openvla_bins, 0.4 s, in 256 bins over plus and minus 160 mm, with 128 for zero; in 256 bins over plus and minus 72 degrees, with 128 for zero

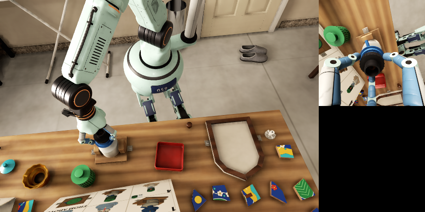R -209 103 733, 6 55 83, 73 -60 34, 61, tips 0 -38 146, 33 19 146, -34 20 146. Base. Camera 810, -6 -55 -83

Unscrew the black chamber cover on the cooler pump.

128 128 128 129 140 146 120 128 128 128 128 128 128 128 128 128 128 128 128
